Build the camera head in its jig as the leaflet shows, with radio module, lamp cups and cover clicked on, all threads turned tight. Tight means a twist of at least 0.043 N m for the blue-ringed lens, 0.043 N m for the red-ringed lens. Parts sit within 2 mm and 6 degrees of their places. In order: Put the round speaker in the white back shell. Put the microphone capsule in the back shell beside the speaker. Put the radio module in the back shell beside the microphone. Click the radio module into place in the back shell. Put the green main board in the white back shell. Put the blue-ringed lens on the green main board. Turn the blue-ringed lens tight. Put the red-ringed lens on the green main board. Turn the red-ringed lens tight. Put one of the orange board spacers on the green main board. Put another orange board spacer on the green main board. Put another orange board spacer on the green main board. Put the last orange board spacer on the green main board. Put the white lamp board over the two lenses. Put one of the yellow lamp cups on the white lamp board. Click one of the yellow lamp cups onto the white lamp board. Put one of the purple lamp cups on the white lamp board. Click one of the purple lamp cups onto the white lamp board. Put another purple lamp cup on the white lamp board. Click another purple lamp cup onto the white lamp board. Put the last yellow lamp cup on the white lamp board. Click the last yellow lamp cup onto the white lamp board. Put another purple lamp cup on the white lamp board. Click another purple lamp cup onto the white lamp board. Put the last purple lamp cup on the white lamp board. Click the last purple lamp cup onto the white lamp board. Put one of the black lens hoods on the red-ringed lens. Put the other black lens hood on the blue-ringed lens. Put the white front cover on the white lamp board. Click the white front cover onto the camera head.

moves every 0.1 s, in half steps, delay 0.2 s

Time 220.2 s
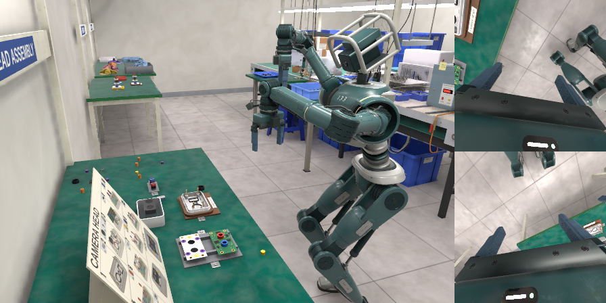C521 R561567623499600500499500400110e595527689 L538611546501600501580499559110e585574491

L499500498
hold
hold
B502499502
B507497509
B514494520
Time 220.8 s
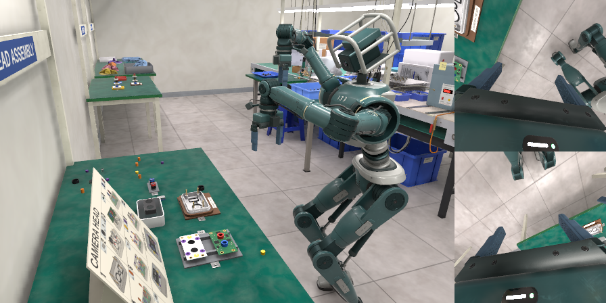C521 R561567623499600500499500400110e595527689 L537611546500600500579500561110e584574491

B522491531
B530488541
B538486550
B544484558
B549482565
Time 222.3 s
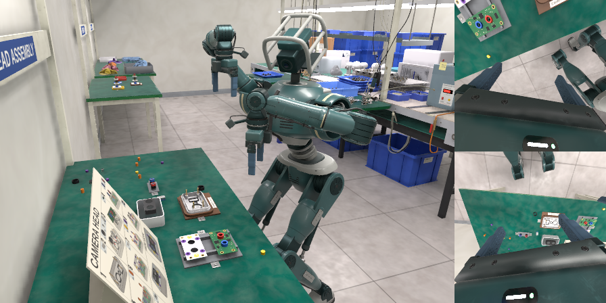C521 R495567573499600500561500420110e486527648 L524611497500600500526500597110e594574483

B541485556
B535487548
B528489539
B520492528
B512495517
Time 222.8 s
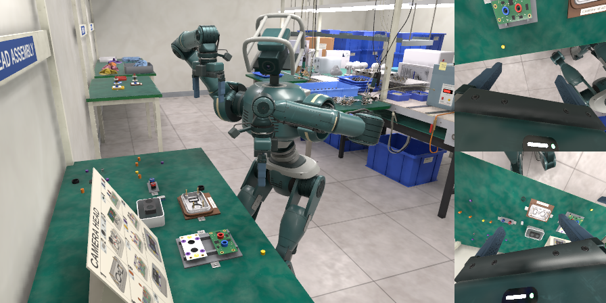C521 R483567548499600500576500435110e456527619 L526611481500600500505500600110e599574481

B505497507
hold
hold
hold
hold
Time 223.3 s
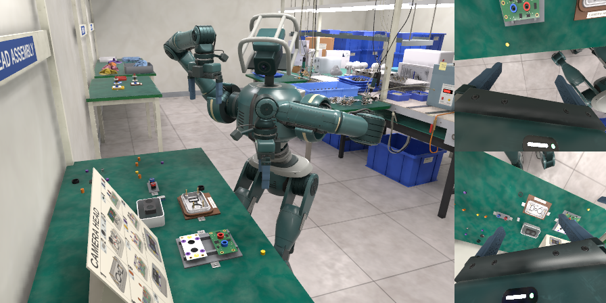C521 R481567544499600499579500438110e450527610 L527611478500600500501500600110e600574481

hold
hold
R488508503500504500460
R471520507500510500460
R446536512500518500460
R427548517500524500460
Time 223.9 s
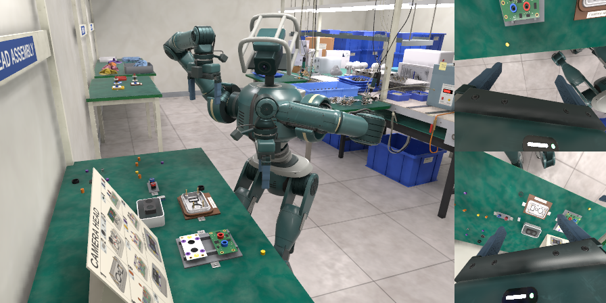C521 R479568544499600499577500437101e449527611 L528611478500600500501500600110e600574481

R415556521500528500460e460528541
R411558521500530500462e463528542
R411558521500530500500e464532539
R411560521500530500500e466536535
R411560521500530500500e470536535
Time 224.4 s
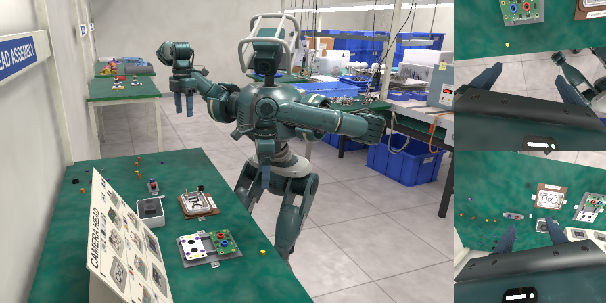C521 R459582549500600499561500420056e440533620 L527611478500600500501500600110e600574481

R412560520501530502500
R412558520501530502500
R411558521500530500500
R411558521500530500500e469552526
R411560521500530500500e467560520
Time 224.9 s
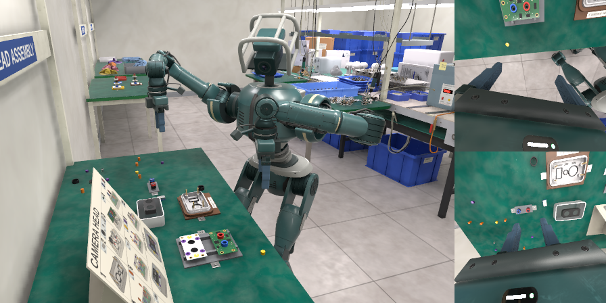C521 R438596554499600500539500408041e431543628 L528611478500600500501500600110e600574481

R412560520501530502500e472558519
R411560521499530503500
R411558521499530503500e482548512
R411558521500530500500e484544508
R412560520500530500500
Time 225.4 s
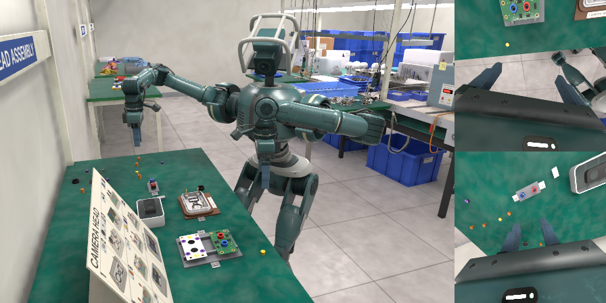C521 R412614560499600500510500400041e424557634 L527611478500600500501500600110e600574481

R412560520500528500500
R411560521499528503500
R411558521499530503500e488538486
R412558520500530500500
R412560520500530500500
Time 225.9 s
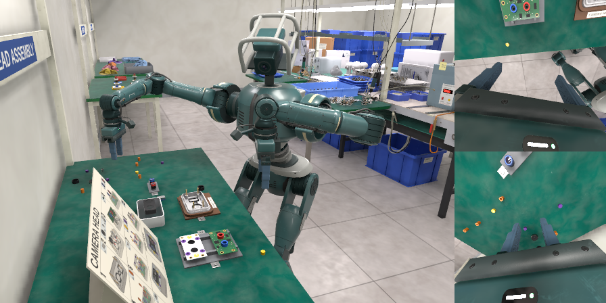C521 R388629566499600500483500401041e420567633 L527611478500600500501500600110e600574481

R413562518499530503500
R416562518499530503500
R428560515498526501500
R445556511498522501500
R467546505500516500500
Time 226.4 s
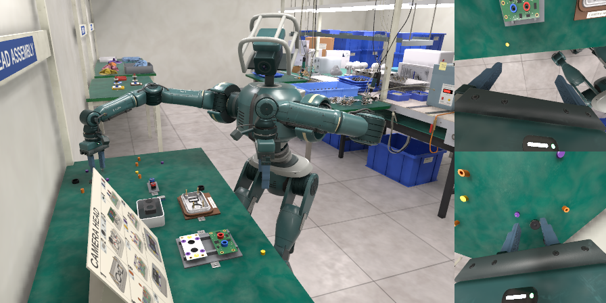C521 R365645571500600501456500410041e418577624 L527611478500600500501500600110e600574481

R484532501501510502500
R496516498
hold
hold
hold
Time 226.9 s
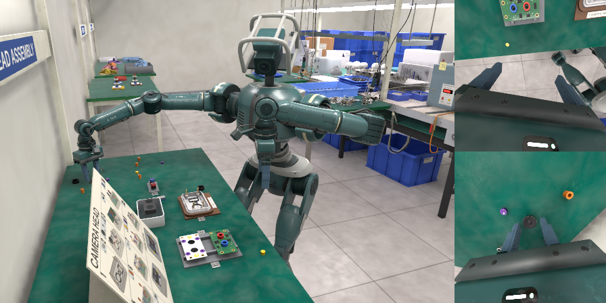C521 R359654573499600501447500415041e418585616 L527611478500600500501500600110e600574481

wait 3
R498508501
R498514504
R499516503
R500510500
R500508500
R500508500
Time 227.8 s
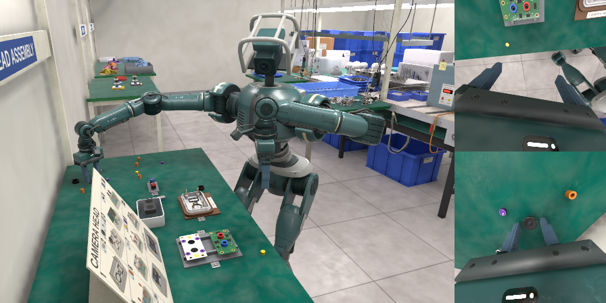C521 R359657573499600501447500415041e418586616 L527611478500600500501500600110e600574481

hold
hold
R500500500498500501486
hold
hold
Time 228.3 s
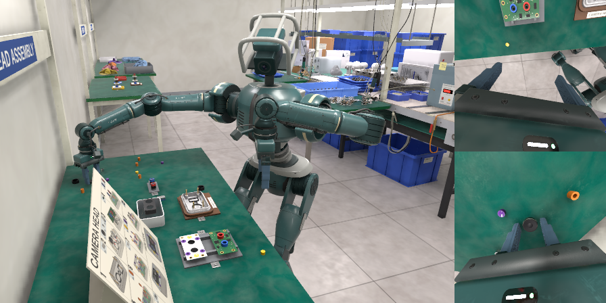C521 R359658573499600501447500415041e418586616 L527611478500600500501500600110e600574481

hold
R500498500
R503486498
R513474494502502499500
R535468484502504499500
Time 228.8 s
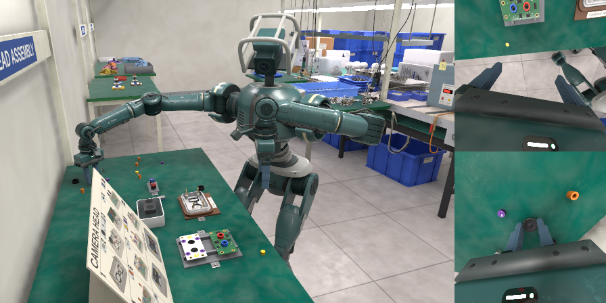C521 R359658573499600500447499415029e418586617 L527611478500600500501500600110e600574481

R559468470500506500500
R580474458500508500500e502464532
R593482452499510498500e503468522
R600488452499510498500e503470512
R602490451500510500500
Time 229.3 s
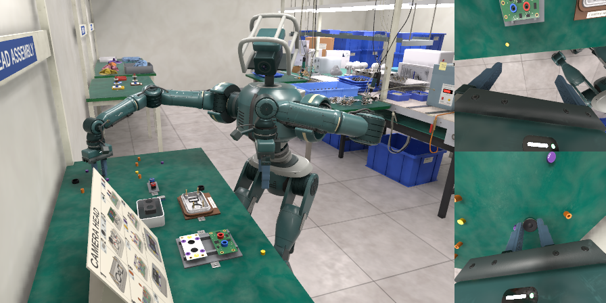C521 R373650566498600501443500418029e418579623 L528611478500600500501500600110e600574481

R602492448500510500500
R602492448499510498500
R601492449499510498500
R601490449500510500500
R602490448502510499500e510476457
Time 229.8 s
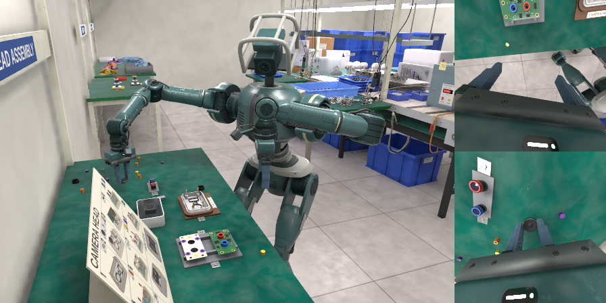C521 R397648554498600500437499423029e419573623 L528611478500600500501500600110e600574481

R601490449501510497500
R601490449499510498500
R601490449500510500500
R601490449500510500500
R601492449499510498500
